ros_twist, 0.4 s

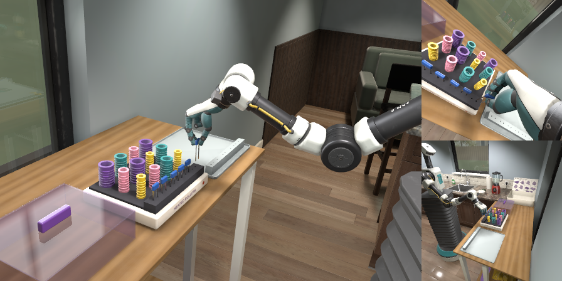R 616 -359 150, 0 0 -100, 95 -32 0, 3, tips 15 36 124, 24 54 126, 6 55 125, -10 43 56, -22 42 51. Base. Camera 492 659 601, 8 -91 -40, -99 -12 7

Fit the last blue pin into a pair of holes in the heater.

twist: {linear: {x: 0.005, y: 0.018, z: -0.023}, angular: {x: 0.00, y: 0.00, z: 0.02}}
gripper: {position: 0.000}
thumb: {thumb_x: 0.000, thumb_y: 0.000, thumb_z: 0.000}
index: {index_x: 0.000, index_y: 0.000, index_z: 0.000}
middle: {middle_x: 0.000, middle_y: 0.000, middle_z: 0.000}
ring: {ring_x: 0.000, ring_y: 0.000, ring_z: 0.000}
little: {little_x: 0.000, little_y: 0.000, little_z: 0.000}
cmd_vel: {linear: {x: 0.000, y: 0.000}, angular: {z: 0.000}}
